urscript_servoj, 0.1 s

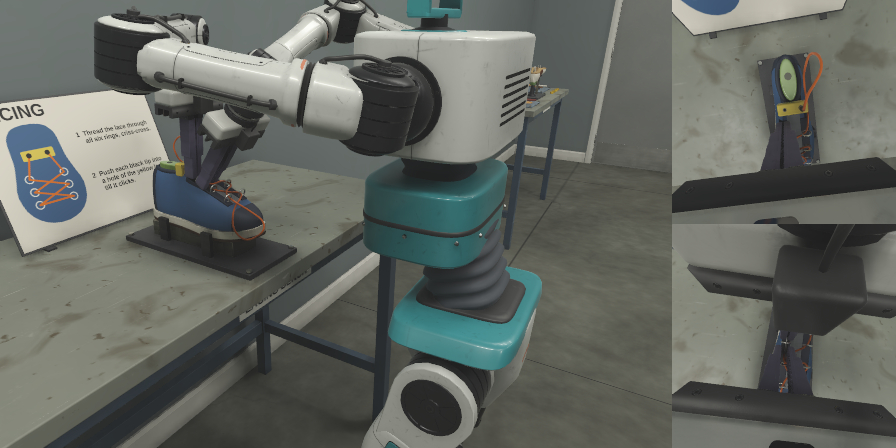R joints 111 -8 -105 95 -105 79 -73, 473 104 1008, 58 -1 -82, -3 -100 -1, 12. L joints 102 26 -93 87 97 -90 -120, 511 101 1020, 8 -1 -100, -3 -100 0, 2. Torso joints 376. Base. Camera -227 812 1301, 46 -81 -37, -86 -50 1
servoj([1.9437, -0.1323, -1.8315, 1.6525, -1.8320, 1.3788, -1.2720]) # right
rq_move(232) # right
servoj([1.7779, 0.4464, -1.6195, 1.5220, 1.6914, -1.5794, -2.0934]) # left
rq_move(251) # left
set_torso([0.376])
set_base([0.000, 0.000, 0.0000])

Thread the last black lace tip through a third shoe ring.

servoj([1.9463, -0.1311, -1.8296, 1.6546, -1.8294, 1.3819, -1.2723]) # right
servoj([1.7801, 0.4484, -1.6212, 1.5332, 1.6840, -1.5760, -2.0848]) # left
rq_move(255) # left
set_base([0.000, 0.000, -0.0003])
